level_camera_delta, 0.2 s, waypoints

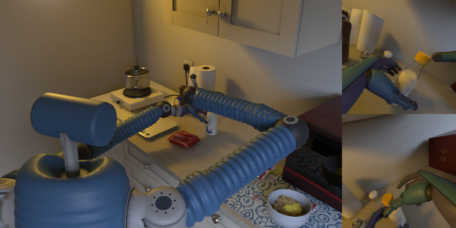R 194 738 1630, 5 53 85, 100 0 -6, 44, tips 15 -1 143, 15 83 142, 7 34 80, -9 31 71. L 179 855 1668, 88 34 -33, -35 0 -94, 94, tips 15 13 143, 23 -96 142, 6 -95 142, -10 -96 137. Camera 951, -1 45 89, 100 1 0

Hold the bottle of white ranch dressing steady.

R500500500500500500499t500500499i500500500m500500501r499500500 L533512481500500500494t500499500i500504500m500505500r500505500
